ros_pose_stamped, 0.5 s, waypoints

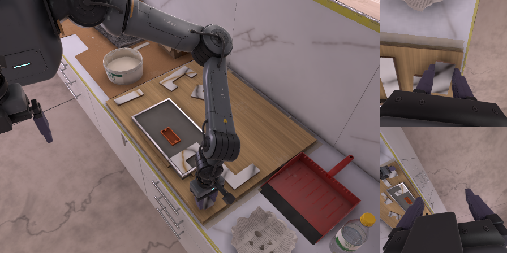R 318 34 485, 0 0 -100, 0 -100 0, 94. L 378 428 51, 0 0 -100, 13 -99 0, 39. Base. Camera 805 187 975, -60 26 -76, 40 92 0
right_pose: {position: {x: 0.3185, y: 0.0339, z: 0.4850}, orientation: {x: 1.000, y: 0.000, z: 0.000, w: 0.000}}
right_gripper: {position: 0.0940}
left_pose: {position: {x: 0.3781, y: 0.4276, z: 0.0511}, orientation: {x: 0.998, y: 0.066, z: 0.001, w: 0.001}}
left_gripper: {position: 0.0391}
base: {forward: 0.0000, left: 0.0000, turn_left: 0.000}

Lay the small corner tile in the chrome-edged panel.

right_pose: {position: {x: 0.3185, y: 0.0344, z: 0.4847}, orientation: {x: 1.000, y: 0.000, z: 0.000, w: 0.000}}
left_pose: {position: {x: 0.2906, y: 0.4225, z: 0.0887}, orientation: {x: 0.970, y: 0.242, z: -0.001, w: -0.002}}
left_gripper: {position: 0.0292}
base: {forward: -0.0005, left: 0.0000, turn_left: 0.000}
